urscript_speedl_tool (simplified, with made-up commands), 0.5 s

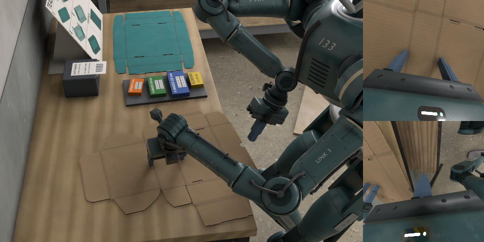R 201 976 1091, -42 89 -17, 86 45 24, 0. L -57 952 975, -12 90 43, 97 0 26, 79. Base. Camera 970, -1 64 77, 100 2 0

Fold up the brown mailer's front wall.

right: speedl(in_tool([0.000, 0.000, 0.000, 0.00, 0.00, 0.00]), a=5)
right: rq_move(255)
left: speedl(in_tool([-0.003, 0.036, -0.003, 0.00, 0.00, 0.00]), a=5)
left: rq_move(70)
set_base([0.000, 0.000, 0.000])
